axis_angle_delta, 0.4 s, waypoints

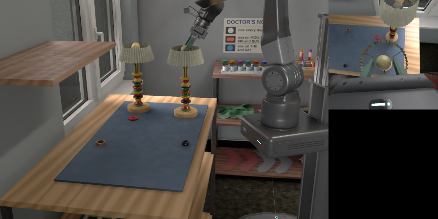R 319 -403 324, 51 -14 -85, -26 -97 0, 55. Base. Camera 838 1338 699, -22 -91 -34, -97 24 -2

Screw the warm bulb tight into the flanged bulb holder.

position: 0.1 0.2 2.4; rotation: 0.65 0.03 0.76 0.2
base: 0.0 0.0 0.0
